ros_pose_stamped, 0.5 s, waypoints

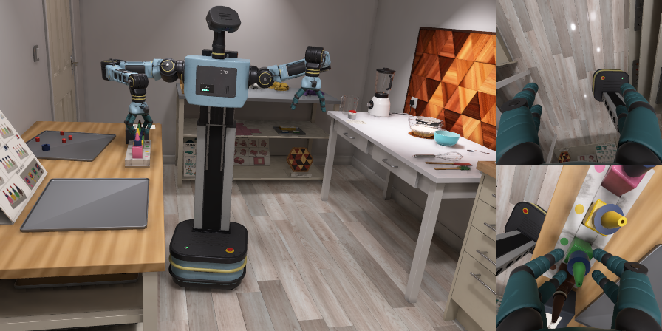R 349 -319 954, 1 0 -100, 63 -77 0, 39, tips 19 -29 130, 19 26 131, -19 27 131, -19 -27 131. L 388 419 1123, 0 0 -100, 0 -100 0, 112, tips 19 66 131, 19 -66 131, -19 -66 131, -19 66 131. Base. Camera 2204 143 1482, -94 2 -33, 0 100 7
right_pose: {position: {x: 0.3490, y: -0.3192, z: 0.9538}, orientation: {x: -0.942, y: -0.336, z: -0.003, w: 0.000}}
right_gripper: {position: 0.0388}
right_thumb: {thumb_x: 0.0192, thumb_y: -0.0287, thumb_z: 0.1303}
right_index: {index_x: 0.0186, index_y: 0.0264, index_z: 0.1306}
right_middle: {middle_x: -0.0186, middle_y: 0.0272, middle_z: 0.1309}
right_ring: {ring_x: -0.0186, ring_y: -0.0272, ring_z: 0.1309}
left_pose: {position: {x: 0.3882, y: 0.4191, z: 1.1234}, orientation: {x: 1.000, y: 0.000, z: -0.001, w: 0.000}}
left_gripper: {position: 0.1117}
left_thumb: {thumb_x: 0.0186, thumb_y: 0.0661, thumb_z: 0.1311}
left_index: {index_x: 0.0186, index_y: -0.0661, index_z: 0.1310}
left_middle: {middle_x: -0.0186, middle_y: -0.0661, middle_z: 0.1310}
left_ring: {ring_x: -0.0186, ring_y: 0.0661, ring_z: 0.1310}
base: {forward: 0.0000, left: 0.0000, turn_left: 0.000}

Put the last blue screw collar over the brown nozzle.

right_pose: {position: {x: 0.3493, y: -0.3191, z: 1.0565}, orientation: {x: -0.942, y: -0.336, z: -0.003, w: 0.000}}
right_gripper: {position: 0.0551}
right_thumb: {thumb_x: 0.0184, thumb_y: -0.0354, thumb_z: 0.1310}
right_index: {index_x: 0.0186, index_y: 0.0353, index_z: 0.1315}
right_middle: {middle_x: -0.0186, middle_y: 0.0364, middle_z: 0.1308}
right_ring: {ring_x: -0.0186, ring_y: -0.0360, ring_z: 0.1308}
left_pose: {position: {x: 0.3882, y: 0.4192, z: 1.1234}, orientation: {x: 1.000, y: 0.000, z: -0.001, w: 0.000}}
base: {forward: -0.0001, left: -0.0001, turn_left: 0.000}
